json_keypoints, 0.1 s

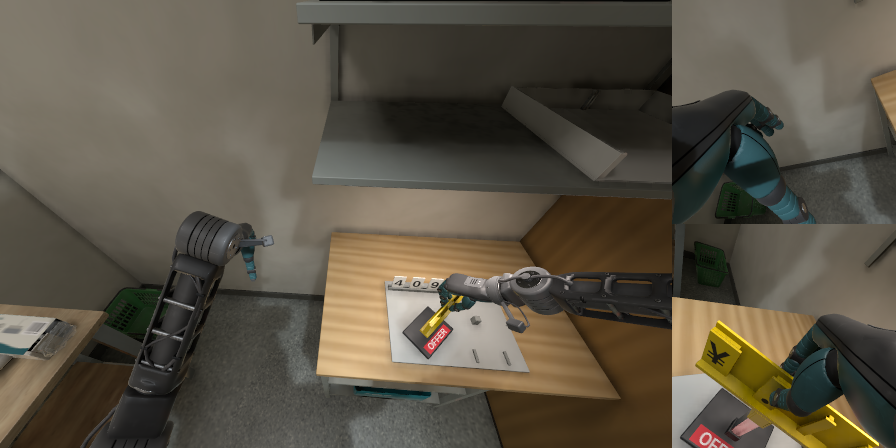R 414 -404 244, -1 4 -100, 86 51 2, 5, tips 15 34 125, 19 55 126, 5 54 125, -12 52 121. L 619 89 391, 0 0 -100, -100 0 0, 96, tips 15 12 123, 21 -106 124, 4 -106 125, -13 -107 122. Base. Camera 237 -22 859, 67 -19 -72, -28 -96 0
{"right": {"points": [414.9, -409.0, 364.1, 402.9, -410.1, 244.0, 424.7, -397.2, 244.4], "thumb": [15.1, 34.3, 124.8], "index": [19.4, 55.0, 126.4], "middle": [4.6, 54.3, 124.7], "ring": [-12.4, 51.6, 120.8]}, "left": {"points": [618.9, 89.2, 511.1, 560.9, 89.2, 391.1, 676.9, 89.2, 391.1], "thumb": [15.0, 12.0, 123.1], "index": [21.1, -105.6, 124.2], "middle": [4.0, -106.2, 125.3], "ring": [-12.6, -106.9, 121.5]}, "base": [0.0, 0.0, 0.000]}

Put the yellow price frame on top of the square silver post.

{"right": {"points": [414.6, -409.9, 360.1, 405.0, -409.7, 240.1, 422.1, -399.5, 240.4], "thumb": [14.1, 56.4, 116.8], "index": [19.4, 39.0, 119.4], "middle": [3.6, 52.3, 124.7], "ring": [-11.5, 48.2, 119.4]}, "left": {"points": [618.9, 89.2, 510.9, 560.9, 89.2, 390.9, 676.9, 89.2, 390.9]}, "base": [-0.1, 0.0, 0.000]}
